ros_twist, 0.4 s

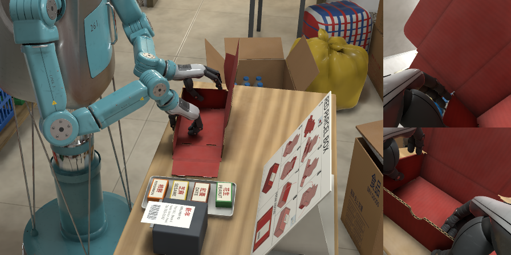R 394 -67 23, -20 27 -94, 97 21 -14, 31, tips 15 24 124, 21 70 125, 4 70 125. L 446 90 68, 51 24 -83, -79 -25 -56, 53, tips 17 -13 125, 21 -83 126, 4 -78 125. Base. Camera 711 -1530 1020, -16 82 -55, 98 19 0

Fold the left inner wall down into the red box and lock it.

right_twist: {linear: {x: 0.000, y: 0.000, z: 0.000}, angular: {x: 0.00, y: 0.00, z: 0.00}}
right_gripper: {position: 0.040}
right_thumb: {thumb_x: 0.000, thumb_y: 0.000, thumb_z: 0.000}
right_index: {index_x: 0.000, index_y: 0.000, index_z: 0.000}
right_middle: {middle_x: 0.000, middle_y: 0.000, middle_z: 0.000}
left_twist: {linear: {x: 0.000, y: 0.001, z: -0.005}, angular: {x: 0.00, y: 0.00, z: 0.00}}
left_gripper: {position: 0.038}
left_thumb: {thumb_x: 0.000, thumb_y: 0.000, thumb_z: 0.000}
left_index: {index_x: 0.000, index_y: 0.000, index_z: 0.000}
left_middle: {middle_x: 0.000, middle_y: 0.000, middle_z: 0.000}
cmd_vel: {linear: {x: 0.000, y: 0.000}, angular: {z: 0.000}}
